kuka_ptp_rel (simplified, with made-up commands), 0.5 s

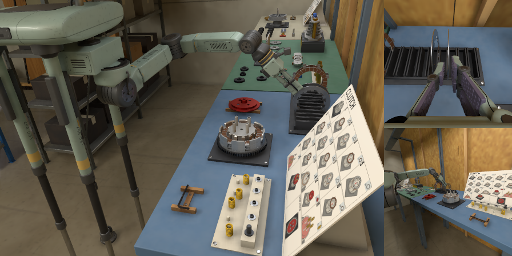R joints -78 101 83 97 96 54 -27, 855 243 138, 71 0 -71, 1 -100 1, 13. Torso joints 618. Base. Camera 834 -919 605, -29 82 -49, 95 29 -8

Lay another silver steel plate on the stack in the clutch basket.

PTP_REL {A1 1.16, A2 -0.40, A3 0.93, A4 -1.00, A5 0.97, A6 -0.52, A7 0.03}
